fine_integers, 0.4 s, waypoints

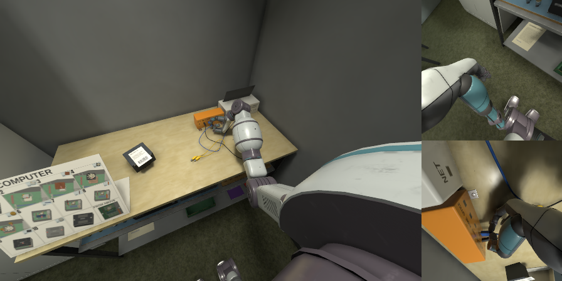R 755 -392 848, 72 64 -27, -33 -1 -94, 0, tips 23 45 134, 32 66 137, 9 56 79. L 137 238 651, -18 -44 -88, -40 -79 47, 119, tips 21 14 152, 30 -130 154, 6 -130 154. Base. Head -31 49. Camera 147 -39 1496, 56 -33 -75, -51 -86 0
75546,-39242,84829,-16072,9433,-4467,0,2280,4530,13433,3218,6617,13691,883,5570,7871,13729,23838,65108,25813,-5996,-1028,11900,2142,1354,15193,2992,-12961,15359,578,-13012,15448,0,0,0,-5350,8558

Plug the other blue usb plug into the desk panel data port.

76013,-39377,84467,-16431,9415,-4680,59,2575,5863,12737,2974,5474,12969,881,5526,7914,13800,23796,65112,25818,-5993,-1044,11900,2136,1348,15195,2993,-12954,15362,578,-13005,15450,4,-2,-1,-5348,8558
